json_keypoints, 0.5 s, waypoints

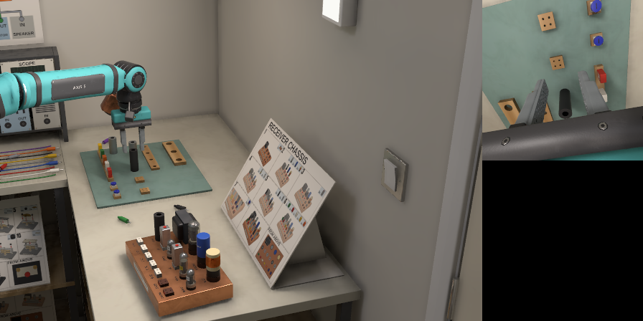R 576 -371 129, 0 0 -100, -43 90 0, 41. Base. Camera -1236 -869 948, 90 8 -42, 9 -100 0
{"arm": {"points": [576.3, -370.9, 249.0, 589.2, -398.9, 129.0, 562.6, -343.5, 129.0]}, "base": [0.0, 0.0, 0.000]}

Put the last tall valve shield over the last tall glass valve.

{"arm": {"points": [664.2, -347.3, 228.4, 676.9, -374.7, 108.3, 651.1, -318.9, 108.5]}, "base": [0.6, 0.3, 0.000]}
